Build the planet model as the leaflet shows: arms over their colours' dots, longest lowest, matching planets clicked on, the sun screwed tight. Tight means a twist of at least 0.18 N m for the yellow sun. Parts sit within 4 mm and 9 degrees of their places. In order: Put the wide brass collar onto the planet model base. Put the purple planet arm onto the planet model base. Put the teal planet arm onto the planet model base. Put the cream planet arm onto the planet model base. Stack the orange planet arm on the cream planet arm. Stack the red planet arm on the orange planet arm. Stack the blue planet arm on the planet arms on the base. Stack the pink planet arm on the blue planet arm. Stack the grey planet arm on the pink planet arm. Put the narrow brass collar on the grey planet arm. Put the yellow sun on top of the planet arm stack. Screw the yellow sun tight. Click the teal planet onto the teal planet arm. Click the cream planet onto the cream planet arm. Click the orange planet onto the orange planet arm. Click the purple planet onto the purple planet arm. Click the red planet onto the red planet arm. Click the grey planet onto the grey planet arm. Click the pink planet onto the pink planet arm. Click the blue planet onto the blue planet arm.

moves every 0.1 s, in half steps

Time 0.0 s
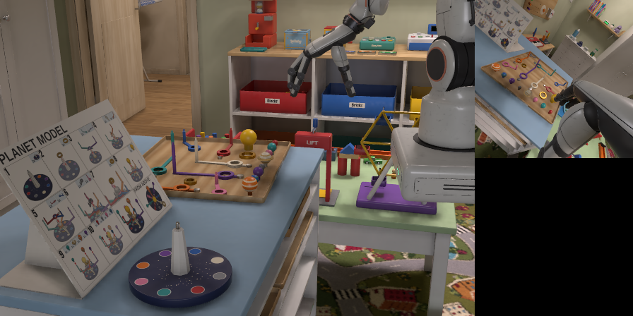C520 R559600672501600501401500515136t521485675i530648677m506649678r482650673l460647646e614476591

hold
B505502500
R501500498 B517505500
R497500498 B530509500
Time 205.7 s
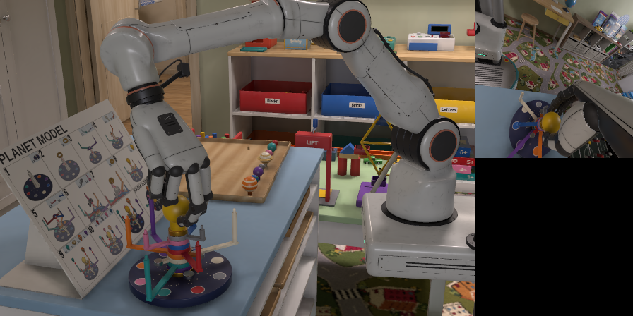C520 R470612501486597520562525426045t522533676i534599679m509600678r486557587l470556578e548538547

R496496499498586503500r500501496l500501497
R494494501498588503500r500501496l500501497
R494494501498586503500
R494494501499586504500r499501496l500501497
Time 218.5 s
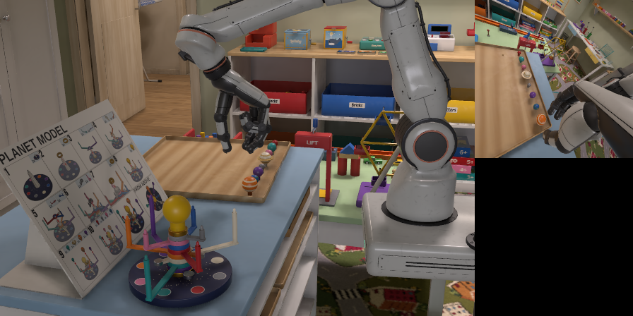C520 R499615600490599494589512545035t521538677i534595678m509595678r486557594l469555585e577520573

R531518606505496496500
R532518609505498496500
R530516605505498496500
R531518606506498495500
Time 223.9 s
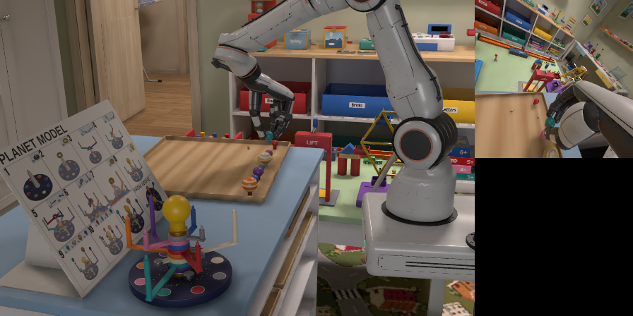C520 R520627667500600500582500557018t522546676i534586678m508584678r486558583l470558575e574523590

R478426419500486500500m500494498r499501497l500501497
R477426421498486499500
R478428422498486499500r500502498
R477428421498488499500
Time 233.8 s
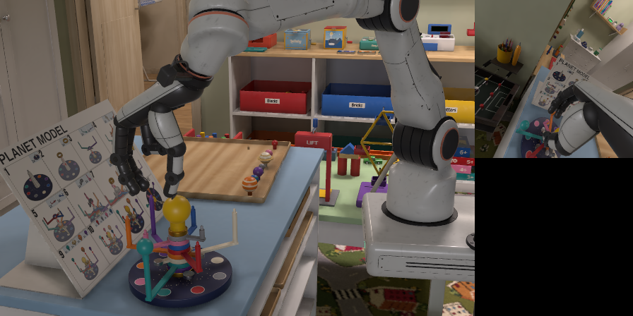C520 R464594484504600497414504550043t521534676i534599678m509598678r486557594l469556585e570527542

R528518604496506492500
R527520601496506492500
R527520606497506491500
R527518606498506492500
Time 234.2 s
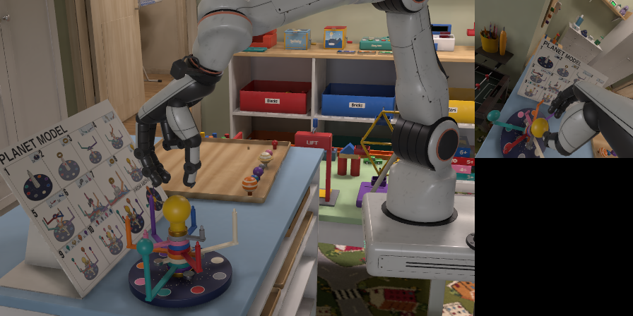C520 R469598504508599493416511553043t521534676i534599678m509598678r486557594l469556585e580520555

R528520604497506493500
R527520601497506493500
R526520603497506493500
R528520604496506492500
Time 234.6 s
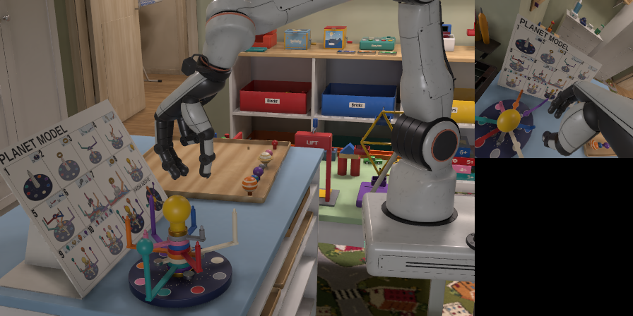C520 R475603526513599490419517556043t521534676i534599678m509598678r486557594l469556585e589517564

R527520606496506492500
R526518603497506493500
R528520604498506492500
R526520603497506493500
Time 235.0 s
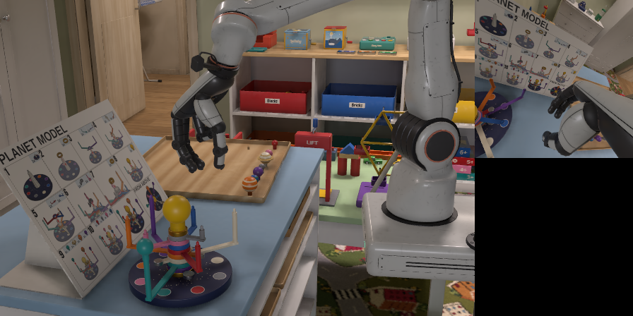C520 R481608548519597484423524558043t521534676i534599678m509598678r486557594l469556585e596516569

R525520602497506493500
R528522604497506493500
R527522601497504493500
R527522606497506493500
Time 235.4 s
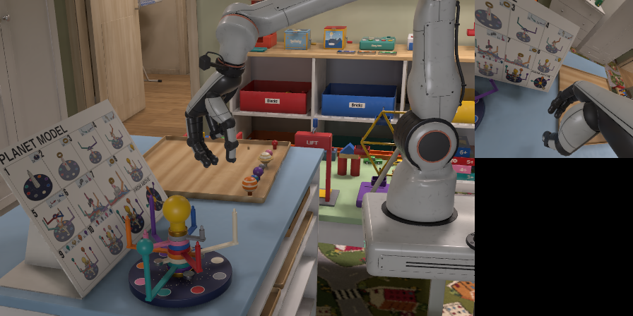C520 R488614573524595479427532560043t521534676i534599678m509598678r486557594l469556585e600516570

R526520603497506493500
R526522603497506493500
R528524604497506493500
R527522601497504493500
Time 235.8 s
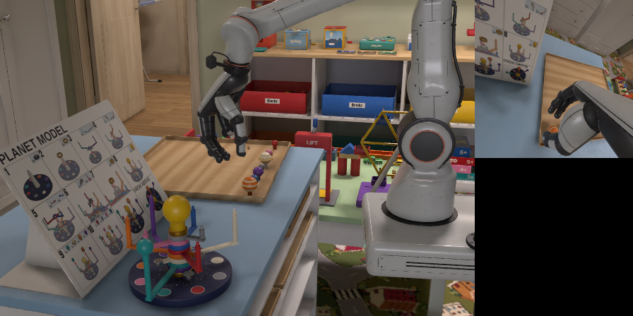C520 R494619596528592473432538562043t521534676i534599678m509598678r486557594l469556585e598516571

R526522603497504493500
R528524604496506495500
R527522601496506495500
R526522603497506493500
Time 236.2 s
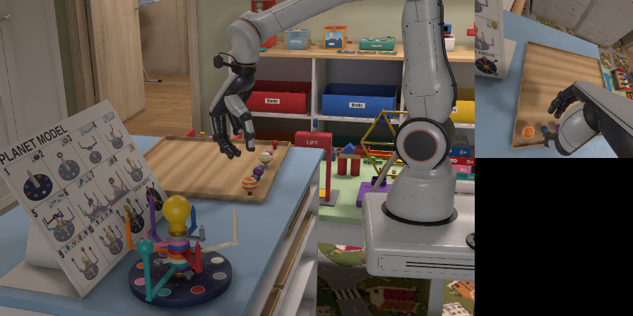C520 R501624618531590468436544562043t521534676i534599678m509598678r486557594l469556585e591517576

R526522600497506493500
R527522601497504493500
R527522601497504493500
R526524600496504495500
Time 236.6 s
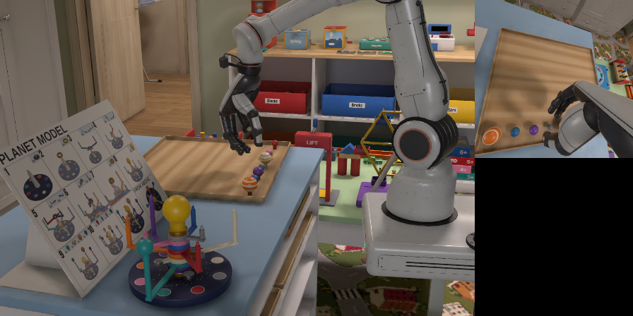C520 R506628638534587464440550563043t521534676i534599678m509598678r486557594l469556585e583520586

R524522589496504495500
R521518575496504495500
R515512552498504496500
R508504527
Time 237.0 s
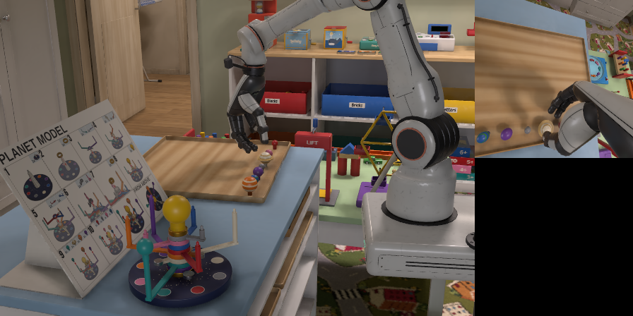C520 R511633657536583458445555562043t521534676i534599678m509598678r486557594l469556585e577524597

hold
hold
hold
R501498498
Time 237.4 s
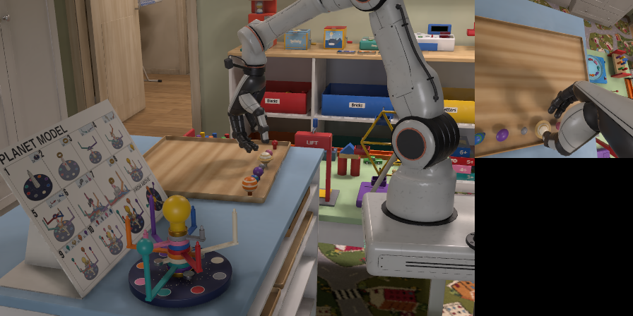C520 R511633658536584458445555563043t521534676i534599678m509598678r486557594l469556585e577524597

hold
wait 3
R499498497
R501498496
hold
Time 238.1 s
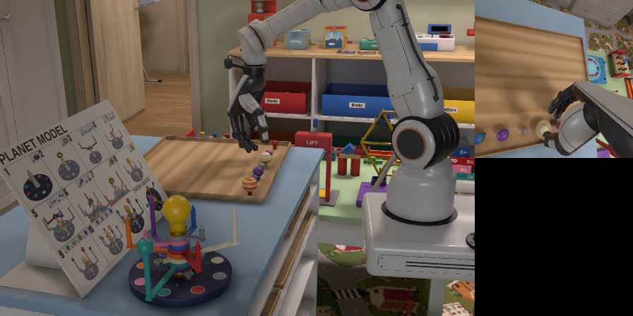C520 R511633657536584459445555563043t521534676i534599678m509598678r486557594l469556585e577524597

hold
hold
R511520491
R521540480
R525542474
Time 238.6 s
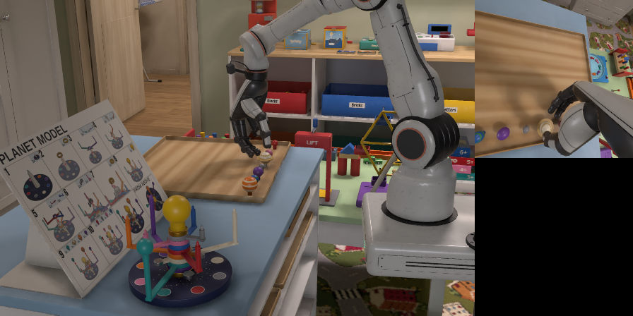C520 R513636656536584459445555563043t521534676i534599678m509598678r486557594l469556585e577524596

R521526476
R515514486
hold
hold
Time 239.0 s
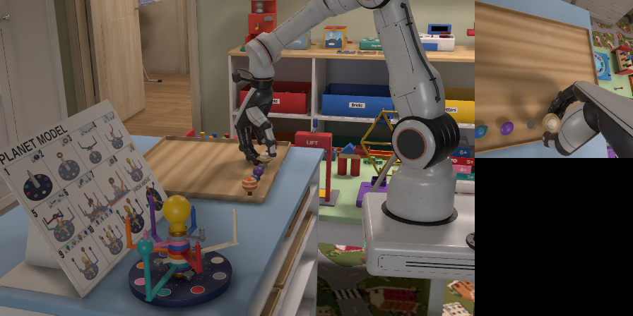C520 R516641652536584459445554563042t521534676i534598678m509598678r486557594l469556585e579523595

Rm500501500
hold
R501500498
Rm500502500
Ri500502501
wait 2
Rt500504500i500495500m500496500
hold
Rt500504500i500494499m500496500
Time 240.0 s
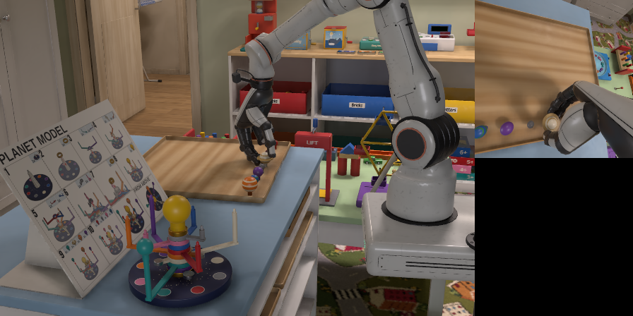C520 R516641652536584459445555563035t521538676i534593678m509595677r486557594l469556585e579523595

Rt500504500i500494500m500496500
Rm500496500
Rt500503500i500496500m500496500
Rt500499500i500500499m500496500
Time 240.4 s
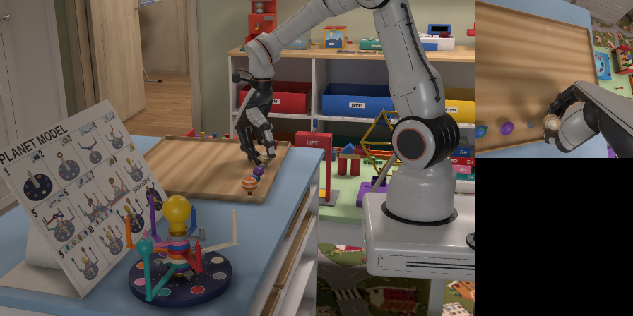C520 R516641652536584459445555563029t521540677i534589678m509591678r486557594l469556585e579523595

Rm500496500
Rt500502500i500499500m500501500
Rt501508499i499496500m500499500r500500498l501500498
Rt501511498i499495499m500498499r500500496l501501496
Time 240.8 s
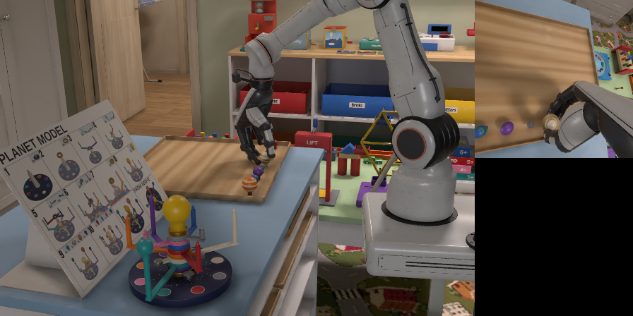C520 R516641652536584459445555563027t521540677i534589678m509590678r486557593l470556584e579523595

Ri499494498m500496498r500500496
R501492498t501510497r500500496l501501496
R501478498r500500496l501501497
R501464496r500501496l501501497
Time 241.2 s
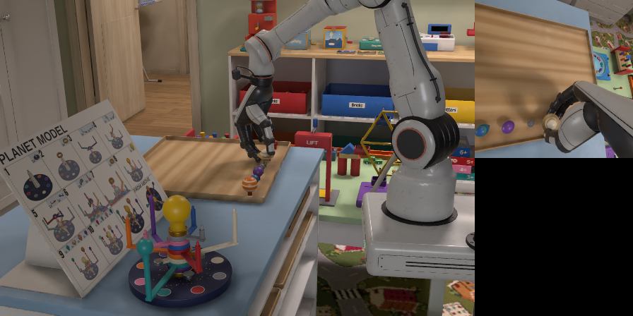C520 R516639652536584459445555563026t521541676i534588678m509589677r486557588l470557579e579523594

R499454487500498500500r500501496l500501497
R494456459500494500500
R489470424500488500500t501511498i499494499m499496499r500501496l500501497
R484480399500486500500t501512497i499493498m499495498r499501496l500501497
